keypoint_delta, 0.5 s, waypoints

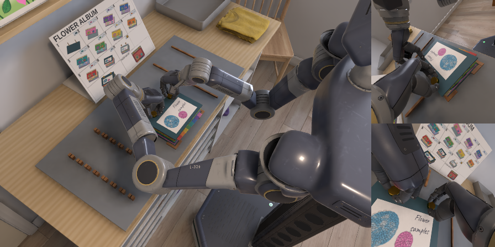R -1 858 713, -1 100 0, -75 -1 66, 16, tips 12 30 124, 24 58 126, 6 63 126, -10 42 56, -22 42 51. L -59 860 620, 0 100 0, -76 0 -65, 15, tips 16 -32 124, 24 -62 125, 5 -63 125, -10 -42 56, -22 -41 51. Base. Camera 941, 6 83 56, 100 -7 0

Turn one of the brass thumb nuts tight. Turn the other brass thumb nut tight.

R497499500487500507513500491t507528490i497484494m499482493r500500500l501499500 L499499500513501510489501490t502475490i497512496m500514494r500500500l501501501 B500500500
